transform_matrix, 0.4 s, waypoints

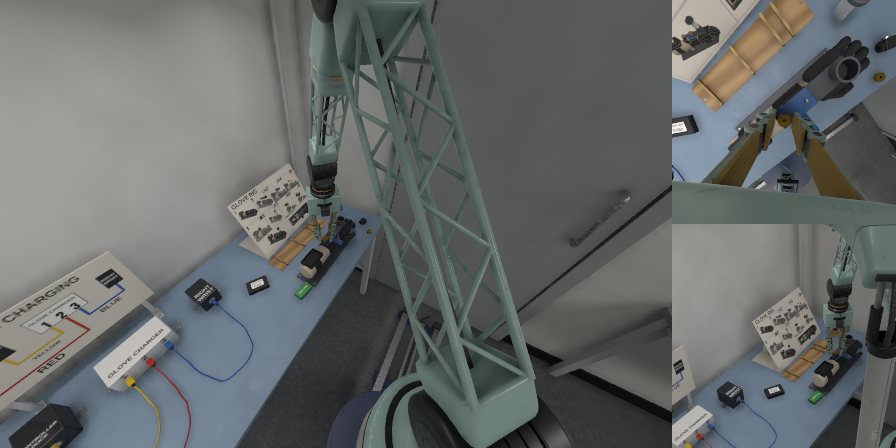R 716 70 145, 0 0 -100, -7 -100 0, 33. Base. Head -14 44. Camera 60 189 857, 70 -18 -69, -25 -97 0
matrix: 0.997 -0.075 0.002 0.716 -0.075 -0.997 0.001 0.070 0.002 -0.001 -1.000 0.145; gripper: 0.033
base: 0.000 0.000 0.000
head: -0.252 0.764

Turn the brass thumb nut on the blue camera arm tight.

matrix: 0.883 -0.470 0.002 0.716 -0.470 -0.883 0.000 0.069 0.001 -0.001 -1.000 0.145; gripper: 0.015
